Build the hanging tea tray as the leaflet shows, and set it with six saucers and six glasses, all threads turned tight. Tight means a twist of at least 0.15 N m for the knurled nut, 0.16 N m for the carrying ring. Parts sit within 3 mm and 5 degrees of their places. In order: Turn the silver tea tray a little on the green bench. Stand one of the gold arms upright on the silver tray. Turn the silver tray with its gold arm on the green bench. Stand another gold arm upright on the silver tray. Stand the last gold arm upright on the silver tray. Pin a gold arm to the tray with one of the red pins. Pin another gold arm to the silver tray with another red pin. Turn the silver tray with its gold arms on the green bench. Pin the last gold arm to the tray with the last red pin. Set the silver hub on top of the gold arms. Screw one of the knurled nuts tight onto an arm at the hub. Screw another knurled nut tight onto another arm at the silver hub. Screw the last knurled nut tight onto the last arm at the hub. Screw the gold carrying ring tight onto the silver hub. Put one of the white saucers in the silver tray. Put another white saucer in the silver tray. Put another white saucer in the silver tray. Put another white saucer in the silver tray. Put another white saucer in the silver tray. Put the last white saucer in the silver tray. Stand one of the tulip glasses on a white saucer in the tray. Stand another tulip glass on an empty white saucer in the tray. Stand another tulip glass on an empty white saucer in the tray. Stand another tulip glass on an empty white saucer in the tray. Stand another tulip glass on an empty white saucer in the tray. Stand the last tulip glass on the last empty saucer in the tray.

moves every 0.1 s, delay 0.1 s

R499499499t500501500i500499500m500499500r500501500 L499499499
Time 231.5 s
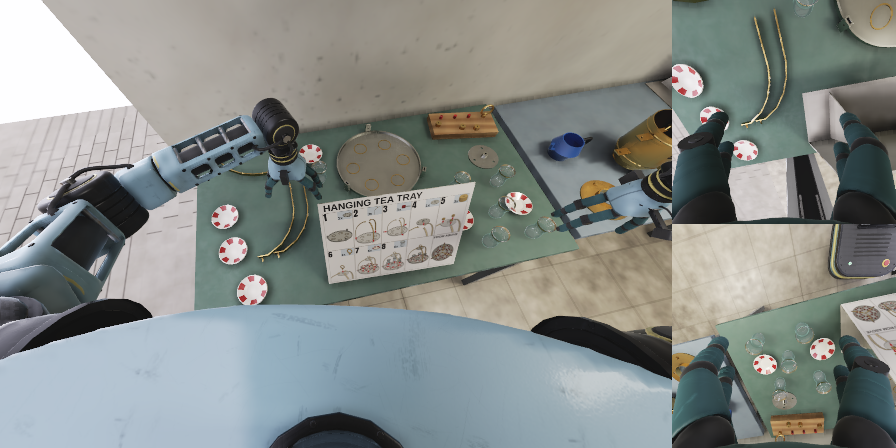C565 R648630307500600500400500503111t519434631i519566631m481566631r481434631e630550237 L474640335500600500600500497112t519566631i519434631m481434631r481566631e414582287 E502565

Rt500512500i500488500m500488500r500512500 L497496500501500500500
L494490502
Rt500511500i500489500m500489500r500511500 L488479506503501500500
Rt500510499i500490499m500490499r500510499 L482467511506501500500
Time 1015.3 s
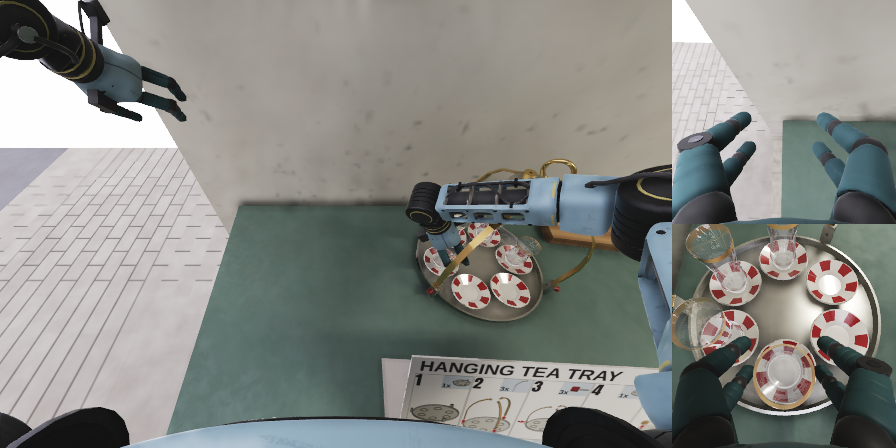C552 R579641333557582502503500400068t519458631i519542631m481542632r481458632e597555290 L419558357499576565600500501068t518542631i519458631m481460631r481541632e383534257 E500552

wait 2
R498497499 Lm500498500r500501500
R496493499
R492488499
R488483499
R482480500
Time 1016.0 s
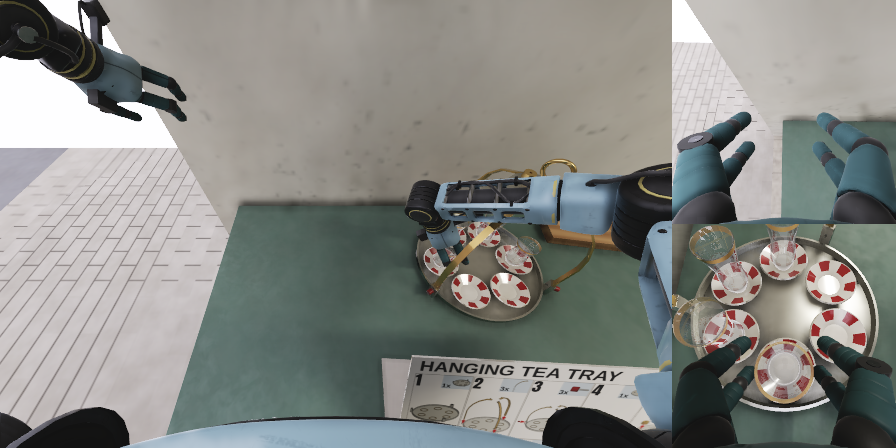C552 R578639333557582502503500400068t519458631i519542631m481540631r481460631e597554290 L419558357499576565600500501068t518542631i519458631m481459631r481541632e383534257 E500552

R477478502
R473478504
R471480505
R469482505
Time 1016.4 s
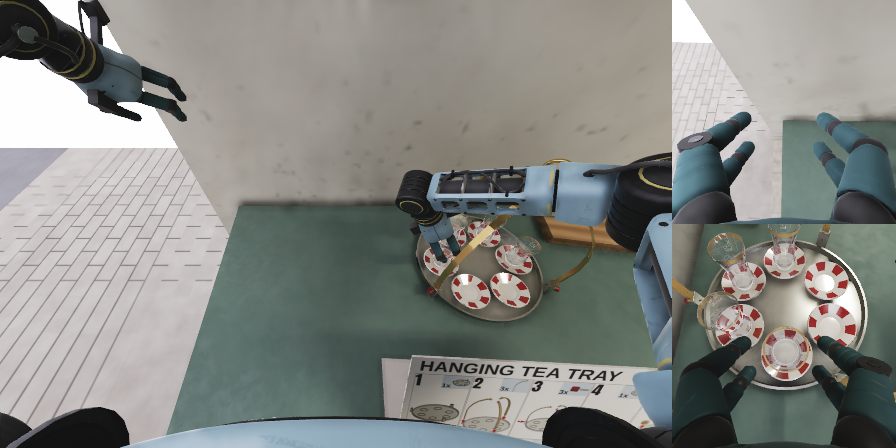C552 R572634334557582502503500400068t519458631i519542631m481540631r481460631e594552292 L419558357499576565600500501068t518542631i519458631m481458631r481541632e383534257 E500552

R469482505
R470481507
R473478508
R482470510503499502500
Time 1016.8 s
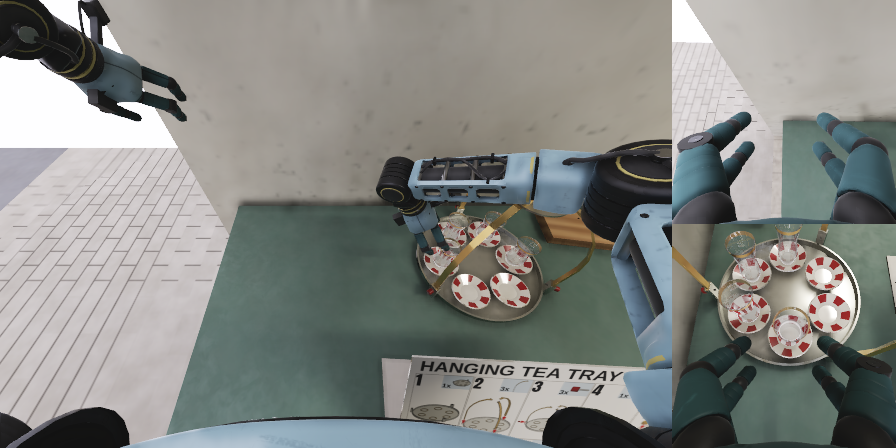C552 R561627336557582502503500400068t519458631i519542631m481540631r481460631e588551295 L420558357499576565600500501068t518542631i519458631m481458631r481541632e383534257 E500552

R493461513505498505500
R508449517509497508500e520472489
R521440519511497510500
R529432521514496512500
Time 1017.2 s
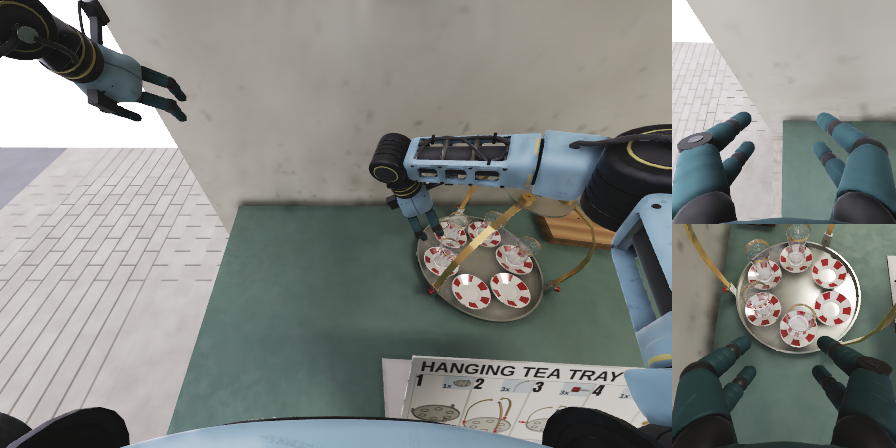C552 R557615340553584507505505400068t519458631i519542631m481540631r481460631e588546294 L420558357499576565600500501068t518542631i519458631m481458631r481541632e383534257 E500552

R533429522516496514500
R536427522518495516500
R537426521520495517500
R538426520522494519500e543489455
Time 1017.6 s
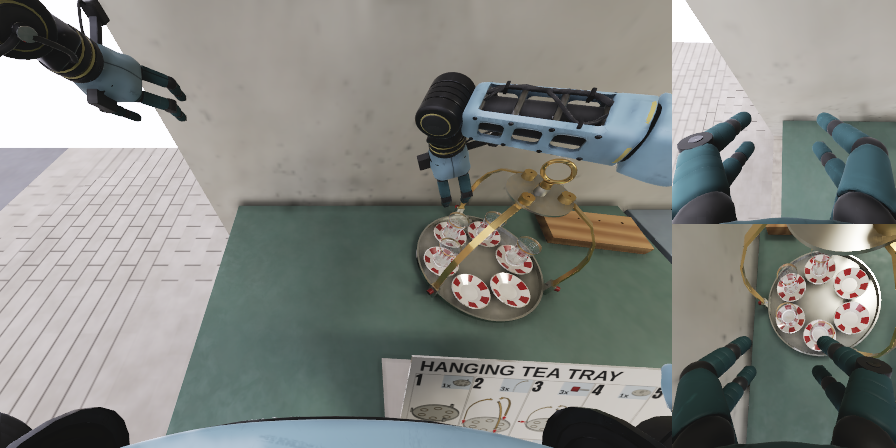C552 R566593348539589523507522403068t519458631i519542631m481540631r481460631e602537285 L419558357499576565600500501068t518542631i519458631m481458631r481541632e383534257 E500552

R538428518524494520500
R536434516524493520500
R532442513523494519500
R525456509520495516500
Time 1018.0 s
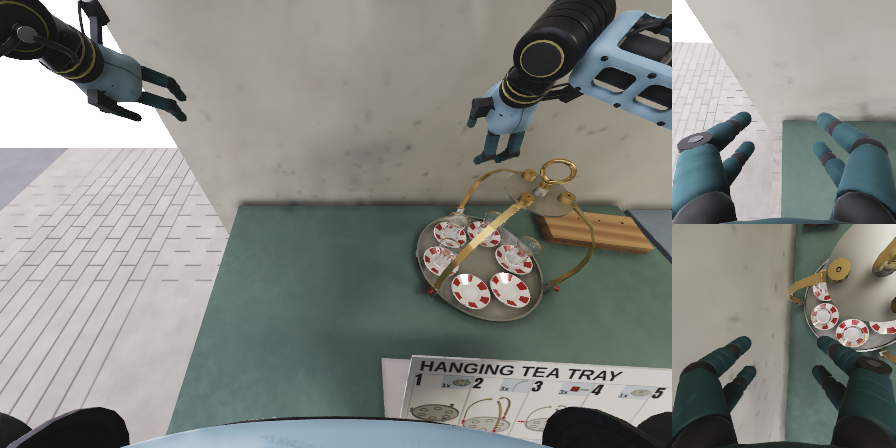C552 R576573355519588544506544410068t519458631i519542631m481540631r481460631e616535270 L419558357499576565600500501068t518542631i519458631m481458631r481541632e383534257 E500552

R519469506515496512500
R511483503509498507500
R505492501505499504500
hold
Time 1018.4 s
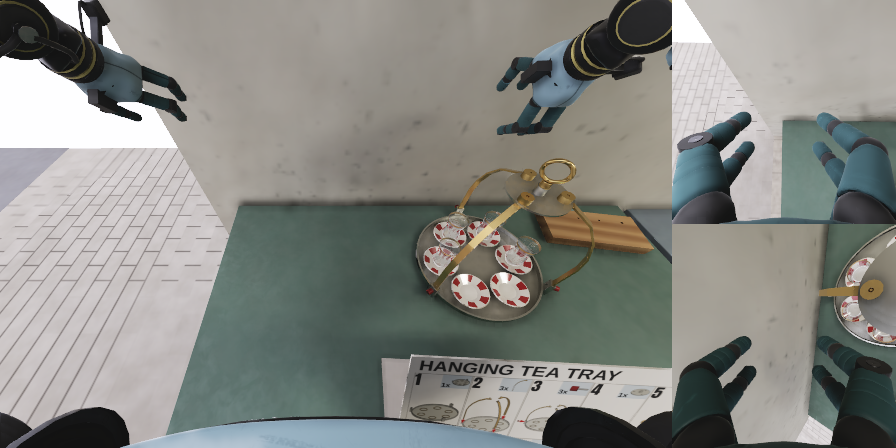C552 R584558359501578563502563422068t519458631i519542631m481540631r481460631e621538262 L419558358499576565600500501068t518542631i519458631m481458631r481541632e383534257 E500552

hold
hold
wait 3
R499500498
hold
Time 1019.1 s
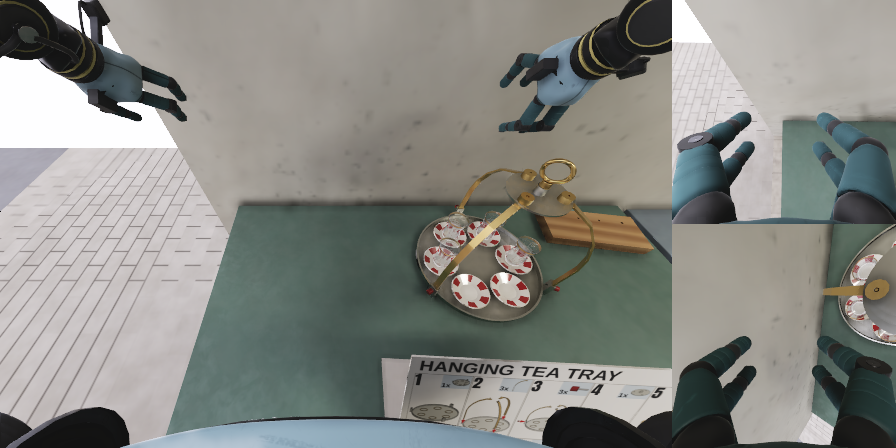C552 R584558359499577564501564423068t519458631i519542631m481540631r481460631e622538261 L419558357499576565600500501068t518542631i519458631m481458631r481541632e383534257 E500552

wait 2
R500499499
B499497500
B497491500
B495484500
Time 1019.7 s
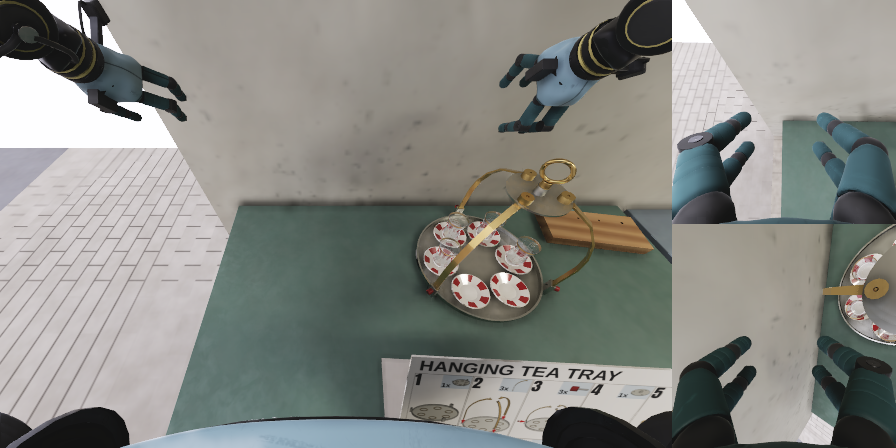C552 R584558359500577564501564423068t519458631i519542631m481540631r481460631e623538261 L420558357499576565600500501068t518542631i519458631m481458631r481541632e383534257 E500552

B493477500
B491471500
B489465500
B488460500
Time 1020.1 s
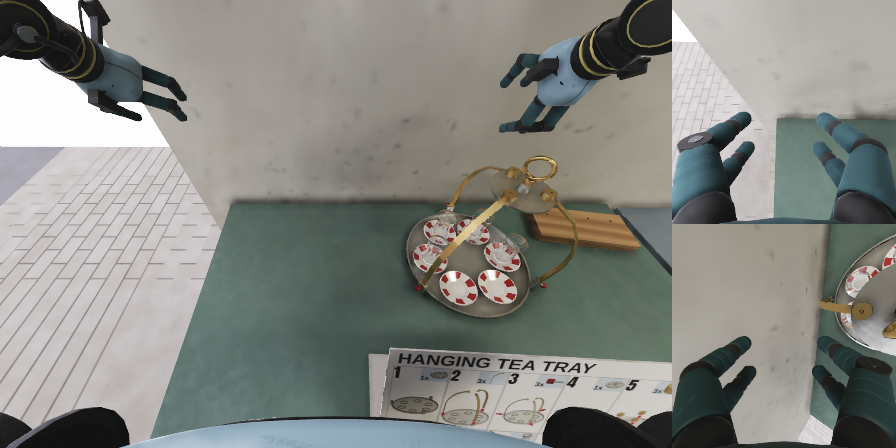C552 R584557359500577564501564423068t519458631i519542631m481540631r481460631e625538260 L420558357499576565600500501068t518542631i519458631m481458631r481541632e386534256 E500552

B486454500
B484449500
B483444500
B482440500
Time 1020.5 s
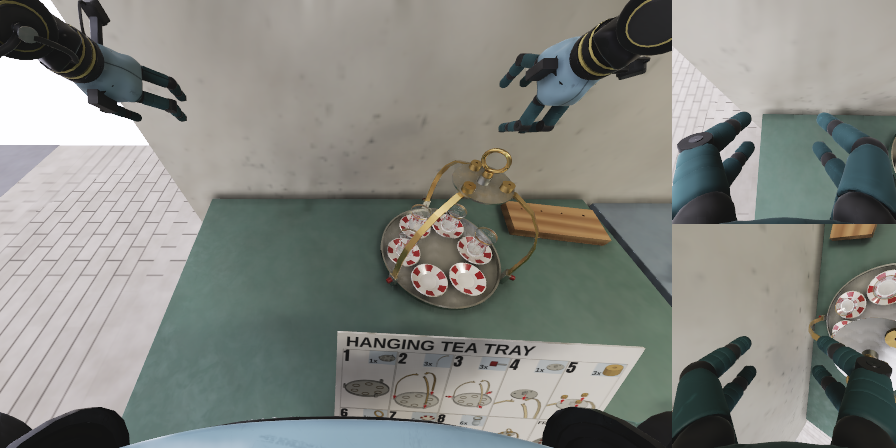C552 R584557359500577564501564423068t519458631i519542631m481540631r481460631e623538260 L420558357499576565600500501068t518542631i519458631m481458631r481541632e384534257 E500552

B480437500
B479434500
B479432500
B479430500
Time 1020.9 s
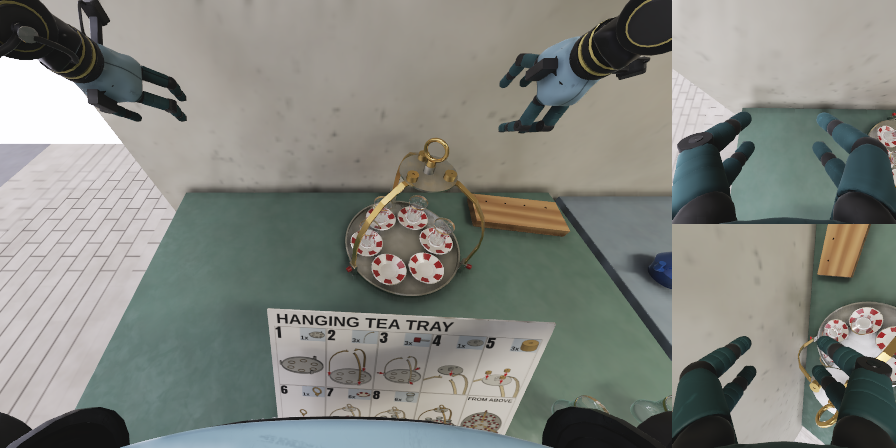C552 R584558359500577564501564423068t519458631i519542631m481540631r481460631e622538261 L419558357499576565600500501068t518542631i519458631m481458631r481541632e383534257 E500552

B478429500
B478429500
B478429500
B478429500
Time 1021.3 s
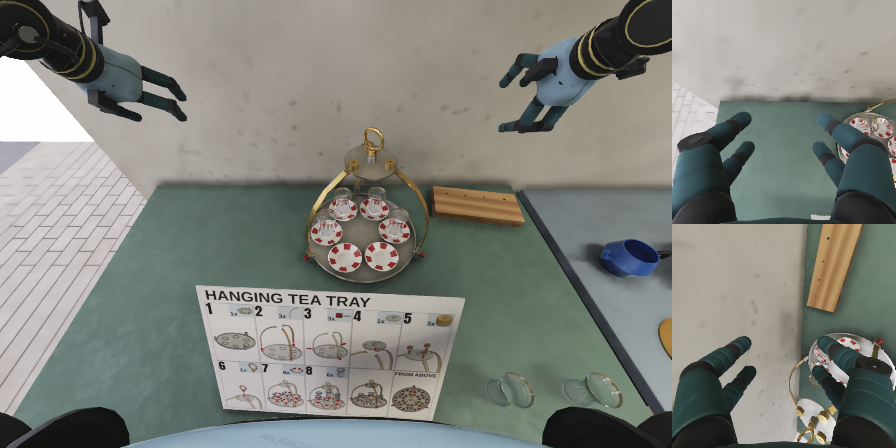C552 R584558359499577564501564423068t519458631i519542631m481540631r481460631e622538261 L419558357499576565600500501068t518542631i519458631m481458631r481541632e383534257 E500552

B479431500
B480433500
B480436500
B481439501
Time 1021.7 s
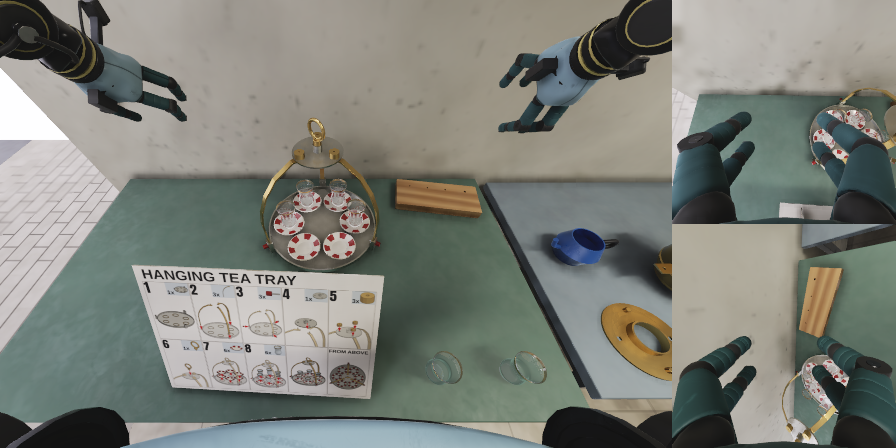C552 R584558359499577564501564423068t519458631i519542631m481540631r481460631e622538261 L419558358499576565600500501068t518542631i519458631m481458631r481541632e383534257 E500552

B482443500
B484447500
B485452500
B487458500
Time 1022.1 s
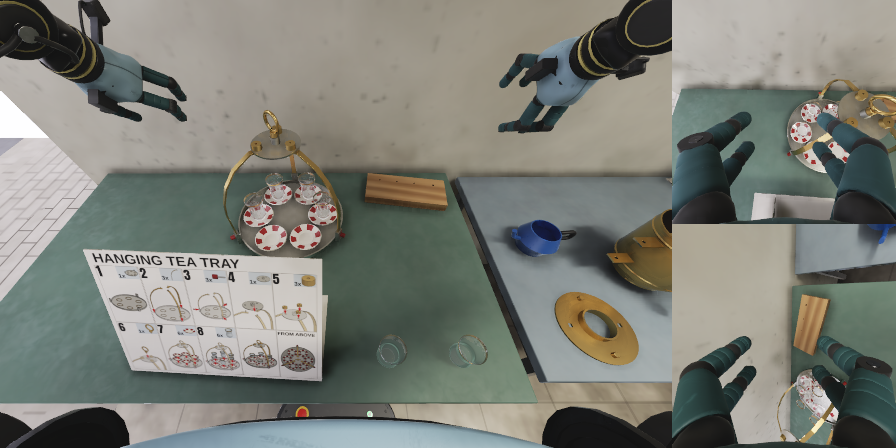C552 R584558359499577564501564423068t519458631i519542631m481540631r481460631e622538261 L419558358499576565600500501068t518542631i519458631m481458631r481541632e382534257 E500552

B488463500
B490469500
B492475500
B495482500
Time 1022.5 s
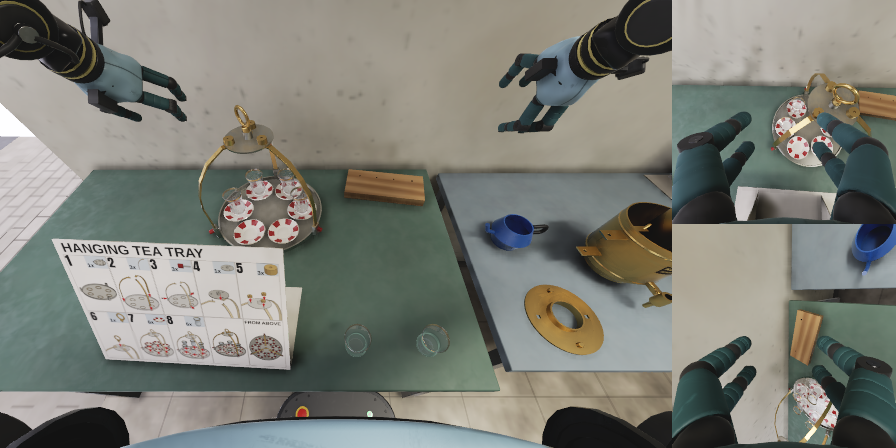C552 R583558359499577564501564423068t519458631i519542631m481540631r481460631e621538261 L419558358499576565600500501068t518542631i519458631m481458631r481541632e382534257 E500552

B497488500
hold
hold
hold
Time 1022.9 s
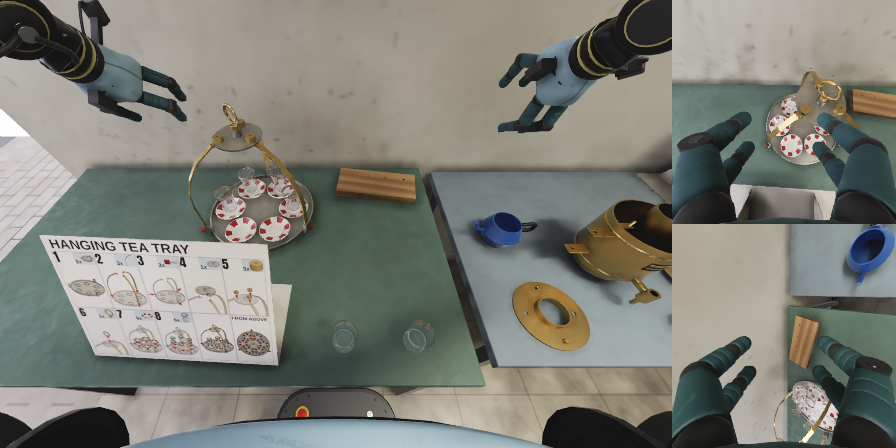C552 R583558359499577564501564423068t519458631i519542631m481540631r481460631e621538261 L419558358499576565600500501068t518542631i519458631m481458631r481541632e382534257 E500552

hold
hold
hold
hold
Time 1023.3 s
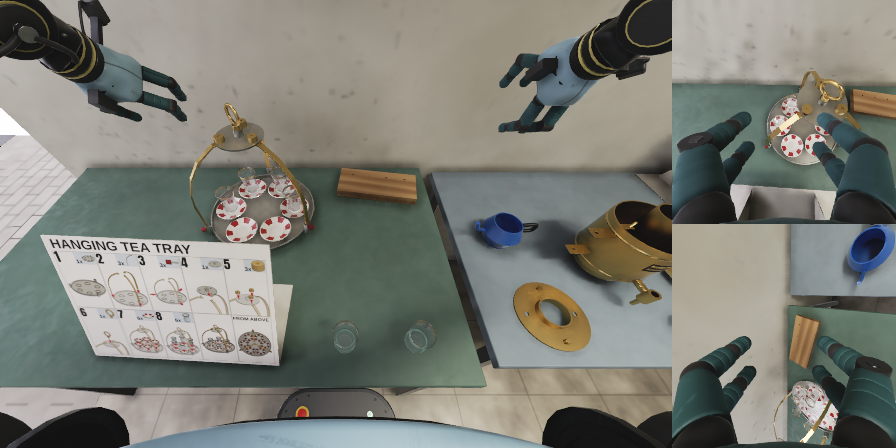C552 R584557359500577564501564423068t519458631i519542631m481540631r481460631e622538261 L420558357499576565600500501068t518542631i519458631m481458631r481541632e383534257 E500552

hold
hold
L505496497500497499500
L513491494499493498500
